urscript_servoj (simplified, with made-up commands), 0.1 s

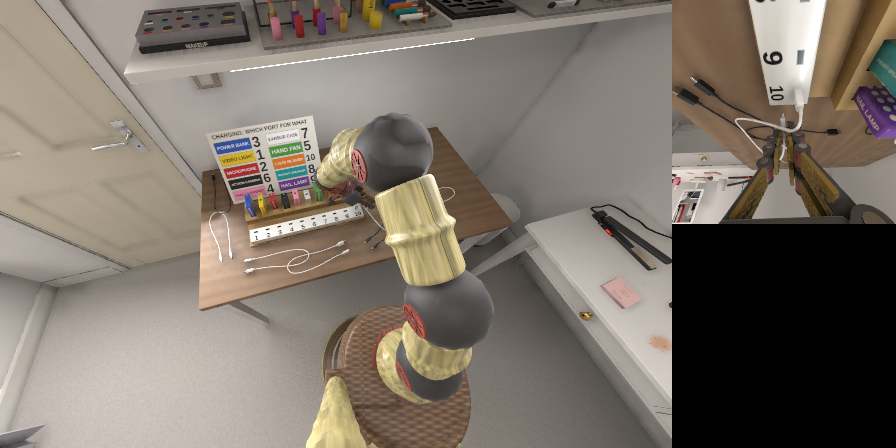R joints -24 21 28 95 -51 55 136, 584 55 77, 17 -62 -76, 96 28 -1, 6. Torso joints 134. Base. Camera 45 195 829, 51 0 -86, 1 -100 0
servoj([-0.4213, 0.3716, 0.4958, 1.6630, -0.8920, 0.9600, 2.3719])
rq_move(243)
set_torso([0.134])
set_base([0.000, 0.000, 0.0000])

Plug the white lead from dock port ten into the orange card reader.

servoj([-0.4250, 0.3917, 0.5022, 1.6631, -0.9030, 0.9396, 2.4003])
rq_move(255)
set_torso([0.132])
set_base([0.000, 0.000, 0.0001])
